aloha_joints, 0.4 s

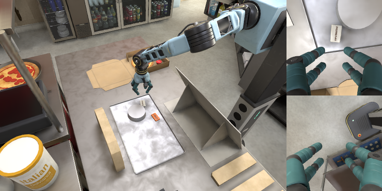R joints 79 63 -95 124 77 -81 -88, 382 -215 162, 0 0 -100, -87 50 0, 46, tips 19 -31 131, 19 31 131, -19 31 131, -19 -31 131. L joints 72 113 -110 91 98 -53 -128, 202 629 84, 0 0 -100, 22 98 0, 36, tips 19 26 131, 19 -26 131, -19 -26 131, -19 26 131. Torso joints 841. Base. Camera -441 944 811, 61 -31 -73, -45 -89 0
[1.249, 1.966, -1.921, 1.595, 1.709, -0.920, -2.236, 0.32, 0.019, 0.026, 0.131, 0.019, -0.026, 0.131, -0.019, -0.026, 0.131, -0.019, 0.026, 0.131, 1.373, 1.105, -1.650, 2.168, 1.348, -1.407, -1.539, 0.41, 0.019, -0.031, 0.131, 0.019, 0.031, 0.131, -0.019, 0.031, 0.131, -0.019, -0.031, 0.131, 0.841, 0.000, 0.000, 0.000]

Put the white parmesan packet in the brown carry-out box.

[1.250, 1.993, -1.956, 1.581, 1.728, -0.896, -2.378, 0.32, 0.019, 0.026, 0.130, 0.019, -0.026, 0.131, -0.019, -0.025, 0.131, -0.019, 0.026, 0.131, 1.373, 1.103, -1.651, 2.166, 1.347, -1.406, -1.539, 0.41, 0.019, -0.032, 0.131, 0.019, 0.030, 0.131, -0.019, 0.031, 0.131, -0.019, -0.030, 0.131, 0.841, 0.000, 0.000, -0.001]
